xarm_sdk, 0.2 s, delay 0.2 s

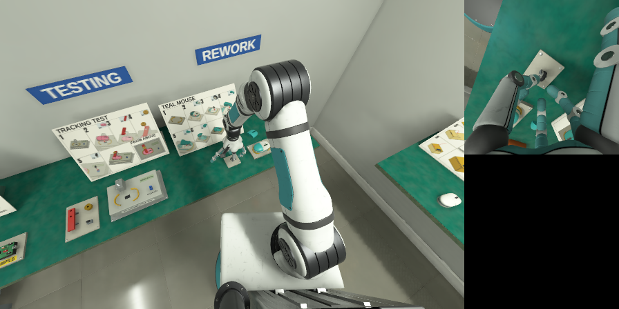R 535 171 67, -1 -1 -100, 99 11 -1, 33, tips 0 -18 147, 114 -36 128, 11 15 147, -22 30 147, -31 -10 147. Base. Camera 12 187 870, 54 -1 -84, -2 -100 0
arm.set_servo_cartesian([535.0, 170.9, 67.3, -179.5, 0.3, 96.2])
arm.set_gripper_position(178)
arm.move_thumb(0.0, -18.4, 146.8)
arm.move_index(113.7, -36.5, 128.0)
arm.move_middle(10.7, 14.7, 146.8)
arm.move_ring(-21.8, 30.0, 146.9)
arm.move_little(-31.2, -10.0, 147.1)
base.move(0.0, 0.0, 0.0)

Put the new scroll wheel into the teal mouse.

arm.set_servo_cartesian([534.0, 171.1, 40.6, -179.4, 0.3, 96.2])
arm.move_thumb(0.0, -18.3, 146.8)
arm.move_index(113.1, -37.1, 128.6)
arm.move_middle(11.2, 15.0, 147.5)
arm.move_ring(-21.7, 30.0, 147.0)
arm.move_little(-31.6, -10.1, 147.4)
base.move(-0.2, 0.0, 0.0)
